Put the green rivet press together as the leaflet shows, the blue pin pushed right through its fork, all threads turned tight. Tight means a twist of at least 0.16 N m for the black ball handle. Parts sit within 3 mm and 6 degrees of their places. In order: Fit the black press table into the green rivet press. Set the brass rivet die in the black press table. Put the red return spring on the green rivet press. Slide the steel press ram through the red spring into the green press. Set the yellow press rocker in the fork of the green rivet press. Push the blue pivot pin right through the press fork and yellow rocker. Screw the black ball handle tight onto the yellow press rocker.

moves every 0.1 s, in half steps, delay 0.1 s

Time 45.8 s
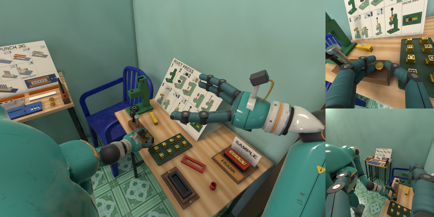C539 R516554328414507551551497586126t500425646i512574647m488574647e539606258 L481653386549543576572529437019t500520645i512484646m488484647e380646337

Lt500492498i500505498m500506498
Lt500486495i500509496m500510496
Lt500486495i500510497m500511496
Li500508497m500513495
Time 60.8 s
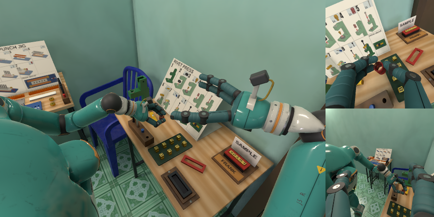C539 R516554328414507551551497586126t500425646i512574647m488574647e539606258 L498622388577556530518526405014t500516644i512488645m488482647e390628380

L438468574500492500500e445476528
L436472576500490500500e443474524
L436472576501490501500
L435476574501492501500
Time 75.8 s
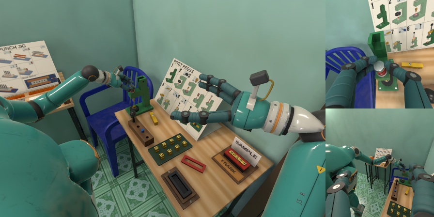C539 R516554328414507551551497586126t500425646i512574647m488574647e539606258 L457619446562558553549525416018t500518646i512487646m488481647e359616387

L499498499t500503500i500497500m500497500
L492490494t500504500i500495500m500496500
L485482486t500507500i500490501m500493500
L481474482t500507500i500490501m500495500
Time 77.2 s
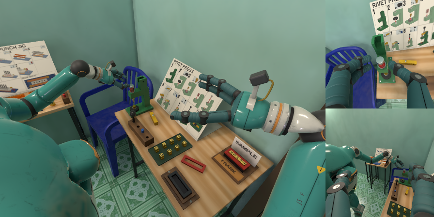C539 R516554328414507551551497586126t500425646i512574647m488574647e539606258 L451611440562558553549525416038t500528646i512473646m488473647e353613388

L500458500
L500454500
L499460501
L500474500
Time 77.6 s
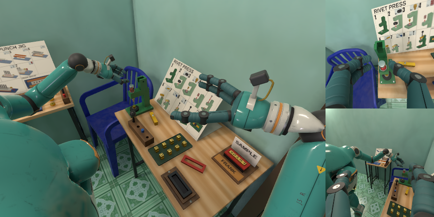C539 R516554328414507551551497586126t500425646i512574647m488574647e539606258 L451602441562558553549525416038t500528646i512473646m488473647e355610391

hold
hold
hold
B501500495
B502500482
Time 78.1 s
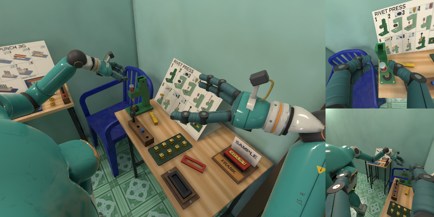C539 R516554328414507551551497586126t500425646i512574647m488574647e539606258 L451600440562558553549525416038t500528646i512473646m488473647e355608392

B503500464
B503500450
B504500443
B504500444
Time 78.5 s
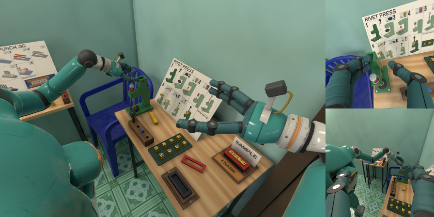C539 R521554320419507559559497581126t500425646i512574647m488574647e537606248 L467600438567558547540525412038t500528646i512473646m488473647e367608399

B503500453
B502500468
hold
hold
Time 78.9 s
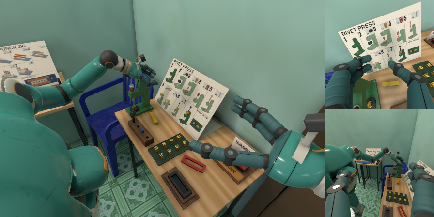C539 R527554306429507570570497572126t500425646i512574647m488574647e531606232 L490601430573558537527525407038t500528646i512473646m488473647e386608406

hold
hold
hold
E502500
E518500
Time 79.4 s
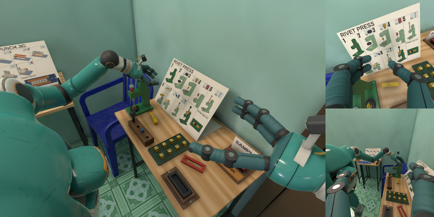C539 R526554306429507570570497572126t500425646i512574647m488574647e531606232 L490600430573558537527525407038t500528646i512473646m488473647e386608406

E547500
E581500
E607500
E620500
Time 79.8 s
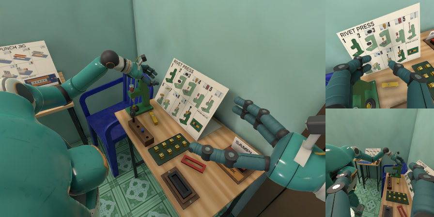C539 R526554306429507570570497572126t500425646i512574647m488574647e531606232 L490600430573558537527525407038t500528646i512473646m488473647e386608406

E615500
E593500
E559500
hold
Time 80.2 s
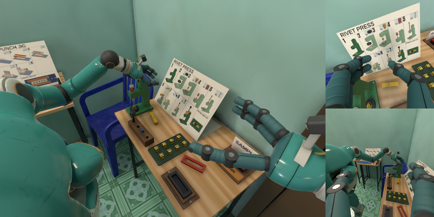C539 R526554306429507570570497572126t500425646i512574647m488574647e531606232 L490600430573558537527525407038t500528646i512473646m488473647e386608406

hold
hold
hold
hold
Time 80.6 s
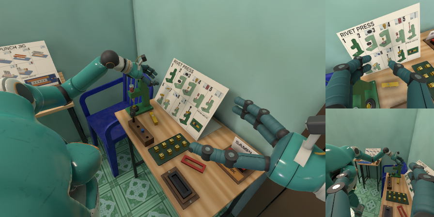C539 R526554306429507570570497572126t500425646i512574647m488574647e531606232 L490600430573558537527525407038t500528646i512473646m488473647e386608406

hold
L498514500504504509500t500499499i500501500m500501499
L496532501508512519500
L497544503510518529500t500499500
L497550505512524536500
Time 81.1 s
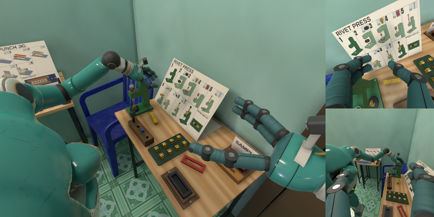C539 R526554306429507570570497572126t500425646i512574647m488574647e531606232 L489605430569563535519531407036t500527645i512474646m488474646e385606407

L495550503513530540500
L495548503513532542500
L497546503511534543500
L497544503509536541500
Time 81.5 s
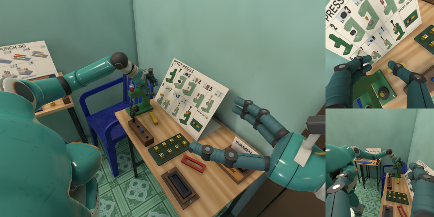C539 R526554306429507570570497572126t500425646i512574647m488574647e531606232 L488617431555579528486541410036t500527646i512474646m488474646e387599411

L497544503506538540500
L497544503504538538500
L497544503502538536500
L498544502500540537500
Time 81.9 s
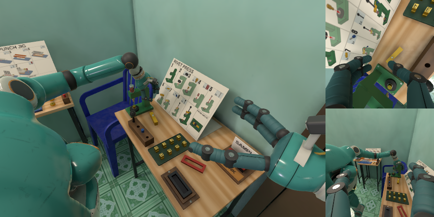C539 R526554306429507570570497572126t500425646i512574647m488574647e531606232 L487627431536591518449536421036t500527646i512474646m488474646e393594414

L498546502497542535500
L498546502495542534500
L497550503495542532500
L498552502494540528500
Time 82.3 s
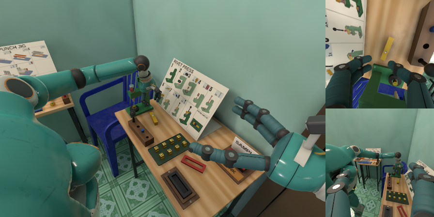C539 R526554306429507570570497572126t500425646i512574647m488574647e531606232 L487638431515599507420517442036t500527646i512474646m488474646e403592415

L498552502493534524500
L500548502492528518500
L500536500496516509500
L500524500
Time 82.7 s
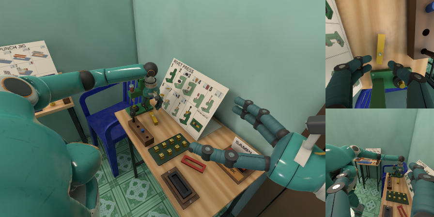C539 R526554306429507570570497572126t500425646i512574647m488574647e531606232 L486649431500600500407500463036t500527646i512474646m488474646e413593413

L498516500500500500500
L498508500
hold
hold
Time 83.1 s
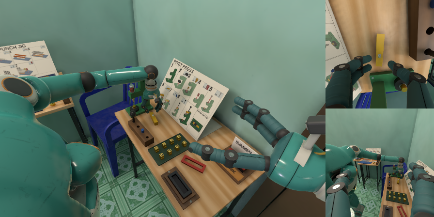C539 R526554306429507570570497572126t500425646i512574647m488574647e531606232 L486652431500600500407500464036t500527646i512474646m488474646e413594413

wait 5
L502514498498500498500
L503526495497502497500
L503530495497502497500
L502528498
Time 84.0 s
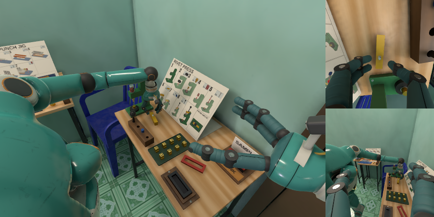C539 R526554306429507570570497572126t500425646i512574647m488574647e531606232 L486654431501600499407501464036t500527646i512474646m488474646e413595412

L502528500
L500526500
L500520500
L500514500
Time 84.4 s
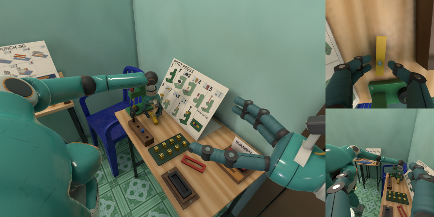C539 R526554306429507570570497572126t500425646i512574647m488574647e531606232 L486660430502600498407501464036t500527646i512474646m488474646e413598411

L500510500
hold
hold
hold
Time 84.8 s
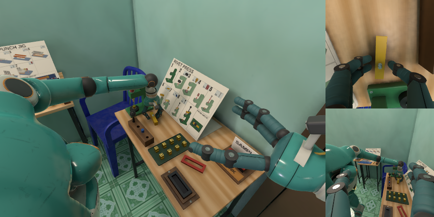C539 R526554306429507570570497572126t500425646i512574647m488574647e531606232 L486663430502600498407501464036t500527646i512474646m488474646e413599411

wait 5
L500502500t500491500i500508500m500508500
Lt500488500i500512500m500511500
Lt500489500i500512500m500511500
Lt500496499i500503500m500502500
Lt500491496i500505498m500505498
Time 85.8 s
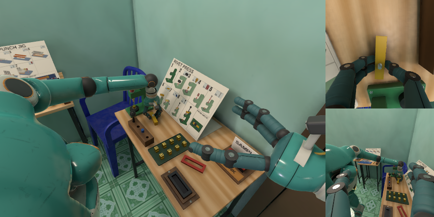C539 R526554306429507570570497572126t500425646i512574647m488574647e531606232 L486663430502600498407501464018t500518646i512483647m488483647e413599410

Lt500483492i500511495m500511495
L500500500t500480490i500515493m500514494
Li500514494
Lt500480491i500515494m500515495
L500494500
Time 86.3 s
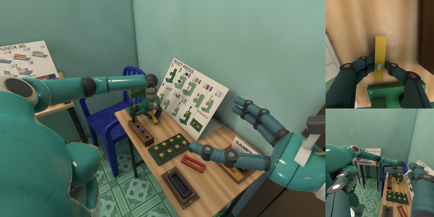C539 R526554306429507570570497572126t500425646i512574647m488574647e531606232 L486663430502600498407501464015t500515644i512484646m488484646e413599410

L500478498
L500458500500496500500
L500434500500482500500
L498414500500468500500
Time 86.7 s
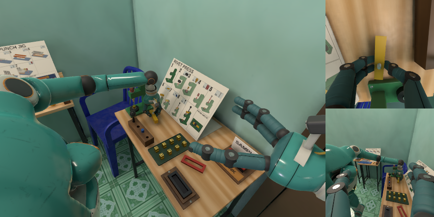C539 R526554306429507570570497572126t500425646i512574647m488574647e531606232 L486657430502600498408501461014t500515645i512484646m488484646e413598411

L496402501500454500500
L495396503498446500500
L497394503498440500500e504448518
L495396503500436502500e499426523
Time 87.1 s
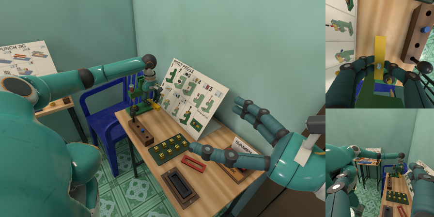C539 R526554306429507570570497572126t500425646i512574647m488574647e531606232 L485636431502600498427501431014t500515645i512484646m488484646e412591414

L491396504500432502500e494416522
L487396507500430500500e491412516
L482396510500428500500e486410511
L477400515498430500500e483412508
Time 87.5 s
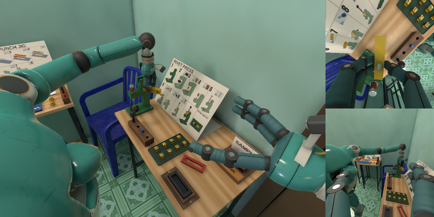C539 R526554306429507570570497572126t500425646i512574647m488574647e532606232 L483613432501600500471500404014t500515645i512484646m488484646e411573419

L464414524498432500500e475424505
L452428533500436500500t500482492i500516494m500516494e462436502
L437456542502442500500e449456501
L430486548500448500500e442478498
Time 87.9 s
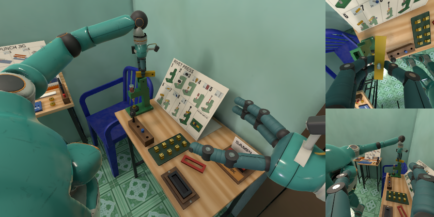C539 R526554306429507570570497572126t500425646i512574647m488574647e532606232 L475595438500600500521500402014t500515645i512484646m488484646e405556420

L434508545500458500500
L446516536502468500500
L468528521500476500500
L488532509500482500500
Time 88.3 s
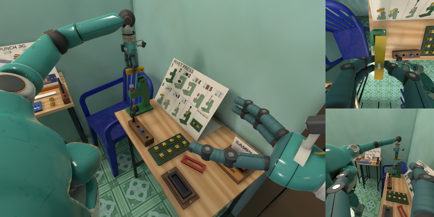C539 R526554306429507570570497572126t500425646i512574647m488574647e531606232 L461598447500600500549500413014t500515645i512484646m488484646e394553419

L497528503
L500520500
L500510500502500500500
L500506500
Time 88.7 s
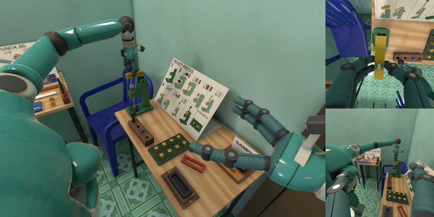C539 R526554306429507570570497572126t500425646i512574647m488574647e531606232 L461604448500600500554500416014t500515645i512484646m488484646e392555419

hold
hold
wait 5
L502506500502502498500
L502512498505504497500
